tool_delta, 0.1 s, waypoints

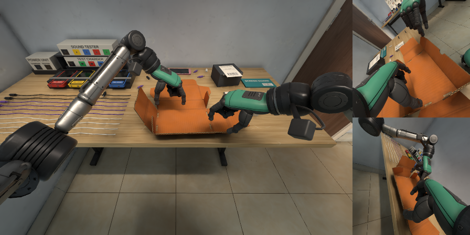R 130 295 270, -21 97 14, -78 -25 58, 30, tips 15 16 124, 15 78 125, 6 44 74, -10 40 66, -21 39 60. L -21 322 403, -3 100 0, -100 -3 -4, 57, tips 15 2 124, 15 -95 125, 6 -44 74, -10 -40 66, -22 -39 60. Base. Head 0 31. Camera 1196, 0 71 71, 100 0 0

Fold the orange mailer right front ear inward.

R499499502500500500499t500500500i500500500m500500500r500500500l500500499 L499497555500500501501t500500500m499500500r500500501l500501500 B500501500 E501502
